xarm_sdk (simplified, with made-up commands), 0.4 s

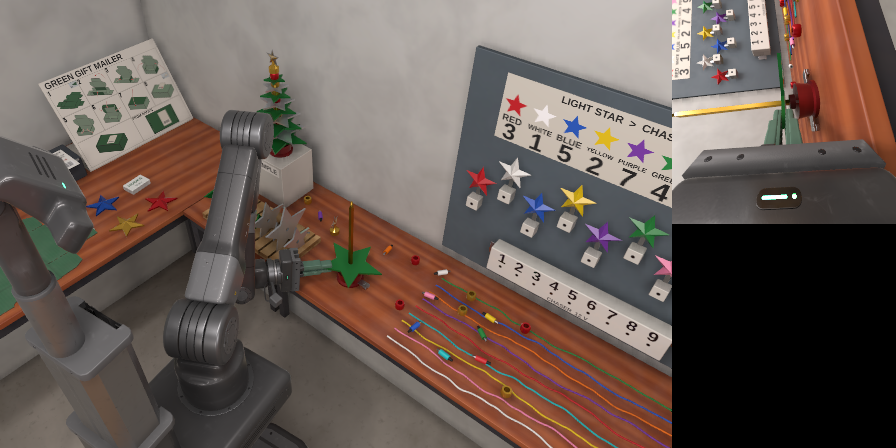R 450 -38 60, 70 -71 -8, -6 6 -100, 5. Base. Camera -365 -581 1112, 62 39 -68, 53 -85 0
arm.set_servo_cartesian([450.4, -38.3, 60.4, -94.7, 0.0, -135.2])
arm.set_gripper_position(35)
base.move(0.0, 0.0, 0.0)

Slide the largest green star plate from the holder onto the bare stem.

arm.set_servo_cartesian([450.9, -38.9, 55.2, -94.8, -0.1, -135.3])
arm.set_gripper_position(0)
base.move(0.1, 0.1, 0.0)
